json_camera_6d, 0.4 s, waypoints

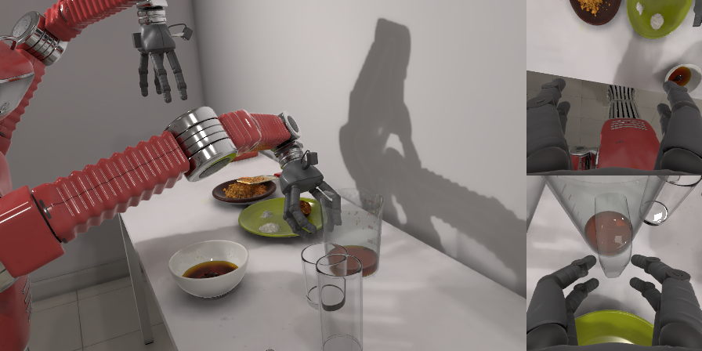R 120 106 997, 35 87 -35, -88 18 -44, 46, tips 19 -31 147, 18 31 147, -18 30 146, -18 -31 146. L -228 -189 1076, 8 95 32, 54 23 -81, 126, tips 18 74 147, 18 -74 147, -18 -74 147, -18 74 147. Camera 483, -8 -94 -32
{"right": {"position": [0.120, 0.106, 0.997], "rotation": [0.320, -0.458, -0.829, -0.881, 0.178, -0.439], "gripper": 0.046, "thumb": [0.019, -0.031, 0.147], "index": [0.018, 0.031, 0.147], "middle": [-0.018, 0.030, 0.146], "ring": [-0.018, -0.031, 0.146]}, "left": {"position": [-0.228, -0.189, 1.076], "rotation": [0.841, -0.236, 0.488, 0.535, 0.226, -0.814], "gripper": 0.126, "thumb": [0.018, 0.074, 0.147], "index": [0.018, -0.074, 0.147], "middle": [-0.018, -0.074, 0.147], "ring": [-0.018, 0.074, 0.147]}}

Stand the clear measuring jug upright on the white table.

{"right": {"position": [0.118, 0.102, 0.999], "rotation": [0.315, -0.463, -0.829, -0.883, 0.178, -0.435], "gripper": 0.046, "thumb": [0.019, -0.031, 0.147], "index": [0.018, 0.031, 0.147], "middle": [-0.018, 0.031, 0.146], "ring": [-0.018, -0.032, 0.146]}, "left": {"position": [-0.228, -0.188, 1.076], "rotation": [0.840, -0.237, 0.487, 0.535, 0.226, -0.814], "gripper": 0.126, "thumb": [0.018, 0.074, 0.147], "index": [0.018, -0.074, 0.147], "middle": [-0.018, -0.074, 0.147], "ring": [-0.018, 0.074, 0.147]}}
